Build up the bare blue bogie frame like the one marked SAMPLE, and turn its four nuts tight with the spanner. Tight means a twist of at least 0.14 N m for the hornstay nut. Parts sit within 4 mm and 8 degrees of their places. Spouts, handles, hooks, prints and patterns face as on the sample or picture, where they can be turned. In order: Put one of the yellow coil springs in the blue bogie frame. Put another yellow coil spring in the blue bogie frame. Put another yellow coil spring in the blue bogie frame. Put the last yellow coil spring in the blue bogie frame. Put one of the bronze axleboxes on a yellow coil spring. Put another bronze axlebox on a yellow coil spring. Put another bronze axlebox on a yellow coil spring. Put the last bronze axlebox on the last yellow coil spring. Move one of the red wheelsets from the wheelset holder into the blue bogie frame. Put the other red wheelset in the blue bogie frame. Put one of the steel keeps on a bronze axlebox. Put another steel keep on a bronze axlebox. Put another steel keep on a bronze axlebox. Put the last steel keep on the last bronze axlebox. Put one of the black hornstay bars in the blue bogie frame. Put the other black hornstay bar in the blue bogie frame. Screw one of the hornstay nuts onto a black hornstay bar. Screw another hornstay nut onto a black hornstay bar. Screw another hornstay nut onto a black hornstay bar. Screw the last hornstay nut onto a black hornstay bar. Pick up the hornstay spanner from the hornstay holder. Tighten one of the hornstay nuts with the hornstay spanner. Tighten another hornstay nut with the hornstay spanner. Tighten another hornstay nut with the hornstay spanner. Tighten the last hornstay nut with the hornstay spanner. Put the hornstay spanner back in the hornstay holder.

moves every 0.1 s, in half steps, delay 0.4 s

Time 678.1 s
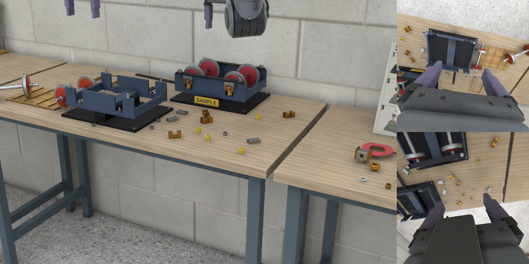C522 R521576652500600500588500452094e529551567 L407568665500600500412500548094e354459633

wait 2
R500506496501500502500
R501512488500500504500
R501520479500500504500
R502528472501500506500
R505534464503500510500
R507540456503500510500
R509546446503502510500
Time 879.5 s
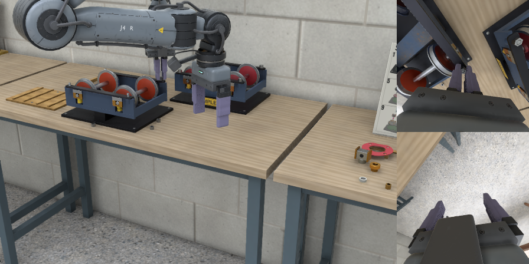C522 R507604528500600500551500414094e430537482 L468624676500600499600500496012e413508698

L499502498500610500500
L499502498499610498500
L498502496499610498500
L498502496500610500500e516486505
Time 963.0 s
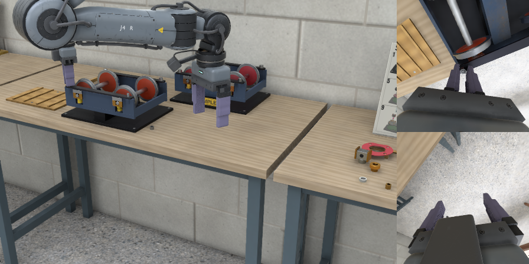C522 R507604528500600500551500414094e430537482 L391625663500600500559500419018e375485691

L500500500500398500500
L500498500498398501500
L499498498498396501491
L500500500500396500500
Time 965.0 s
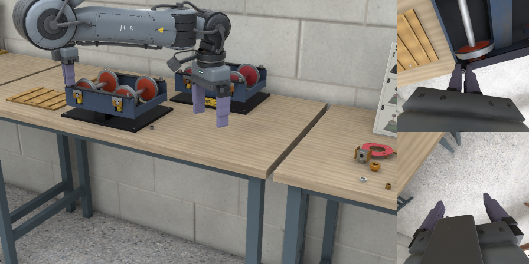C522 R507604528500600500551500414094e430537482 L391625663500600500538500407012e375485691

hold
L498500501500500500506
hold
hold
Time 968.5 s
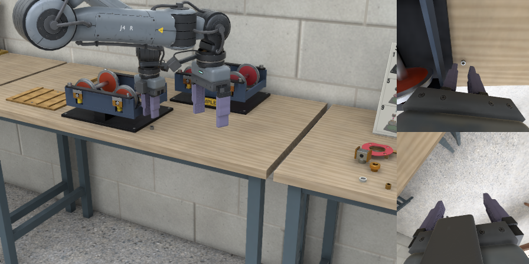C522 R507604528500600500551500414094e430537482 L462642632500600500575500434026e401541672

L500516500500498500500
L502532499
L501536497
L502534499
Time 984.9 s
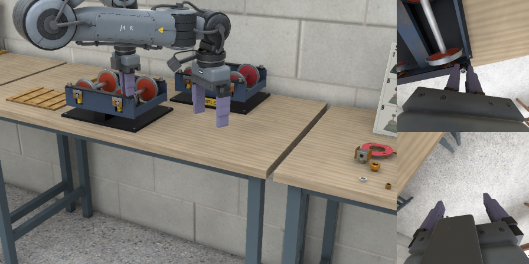C522 R507604528500600500551500414094e430537482 L444624633500600500575500434018e389526682

L500500500500390500500
L500500500501390502500
L500500500501390502491
L502500499500390500500
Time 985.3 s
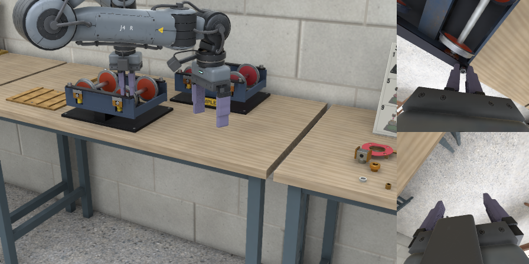C522 R507604528500600500551500414094e430537482 L444624633500600500599500511018e385528678

L500502500500406500500
L500502500500484500500
L500500500500566500500
L500500500500602500500
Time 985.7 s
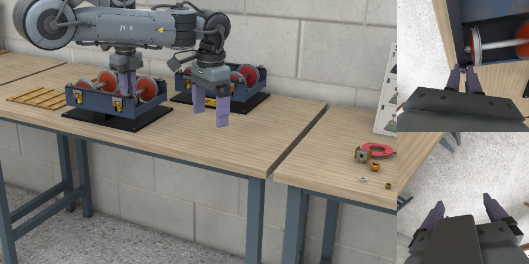C522 R507604528500600500551500414094e430537482 L444624633500600500558500581018e380531672

L500500500500610500500
L500500500500610500500
L500500500500610500500
L500500500500610500500
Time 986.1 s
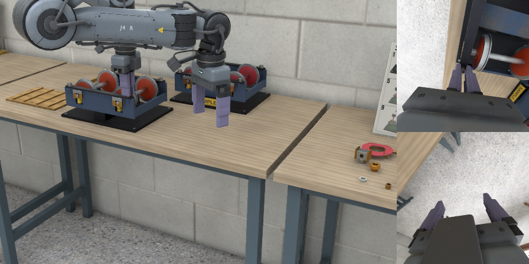C522 R507604528500600500551500414094e430537482 L444624633500600500563500578012e382530674

L500500500500610500500
L500500500500610500500
L500500500500610500500
L500500500500610500500
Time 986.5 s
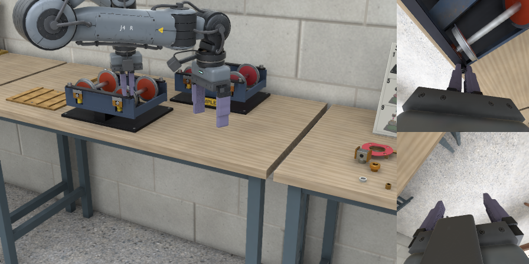C522 R507604528500600500551500414094e430537482 L444624633500600500600500505012e387528679

L500500500500610500500
L500500500500610500500
L500500500500610500500
L500500500500610500500
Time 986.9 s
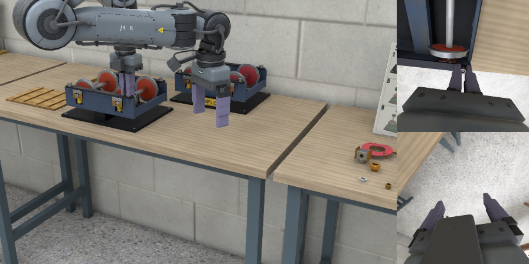C522 R507604528500600500551500414094e430537482 L444624633500600500571500429012e391526683

L500500500500610500500
L500500500500610500500
L500500500500610500500
L500500500500610500500
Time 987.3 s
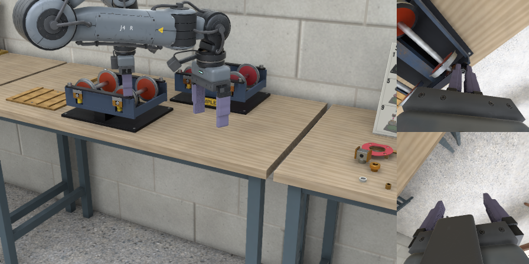C522 R507604528500600500551500414094e430537482 L444624633500600500495500400012e394523686

L500500500500602500506
L500500500500564500500
L500500500500524500500
hold
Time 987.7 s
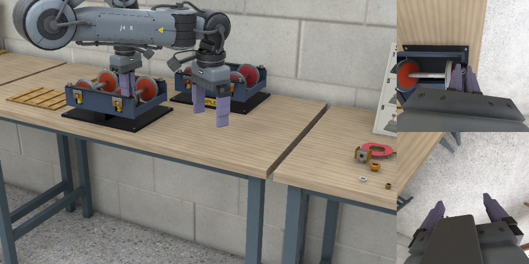C522 R507604528500600500551500414094e430537482 L444624633500600500422500437012e398522688

hold
hold
L500500500500452500500
L500500500500406500500
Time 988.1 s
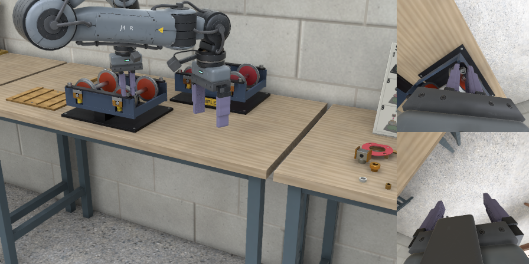C522 R507604528500600500551500414094e430537482 L444624633500600500404500472018e399521689

L499500498498392501500
L500500500500390500500
L500500500500390500500
L500498500500390500500
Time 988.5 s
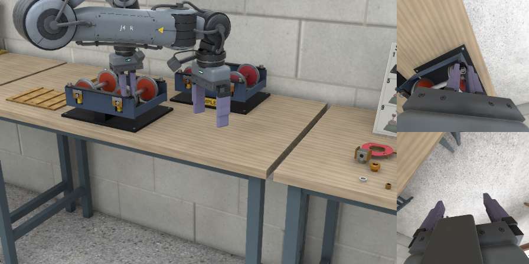C522 R507604528500600500551500414094e430537482 L444624633500600500420500440018e397522688

L500498500500390500500
L500500500500390500500
L500500500500390500500
L502500499500390500500
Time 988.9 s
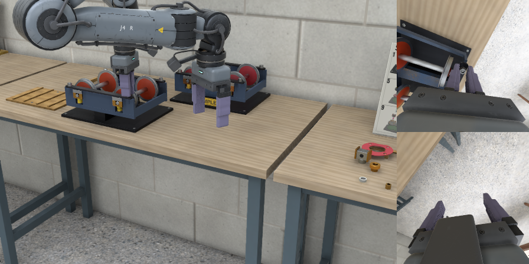C522 R507604528500600500551500414094e430537482 L444624633500600500490500401018e394523685

L502500499500390500500
L500500500500390500500
L498500501500390500500
L500500500500390500500
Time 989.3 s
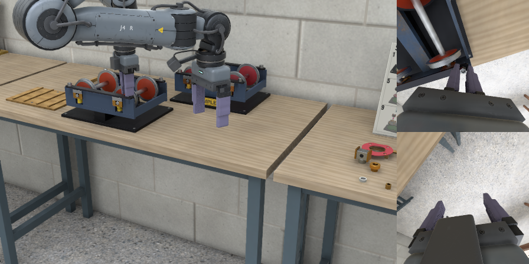C522 R507604528500600500551500414094e430537482 L444624633501600500567500426018e390525683

L500500500500390500500
L500500500500390500500
L500500500500390500500
L500500500500390500491
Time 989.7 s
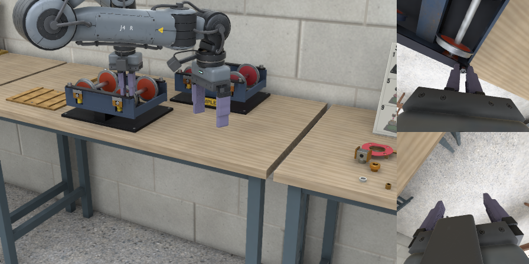C522 R507604528500600500551500414094e430537482 L444624633500600500599499511018e386527679

L500500500500390500500
L500500500500406500500
L500500500500484500500
L500500500500564500500
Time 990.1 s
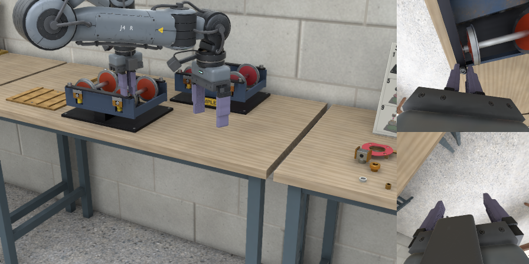C522 R507604528500600500551500414094e430537482 L444624633500600500567500575018e381530673

L500500500500602500500
L500500500500610500500
L500500500500612500500
L500500500500610500500
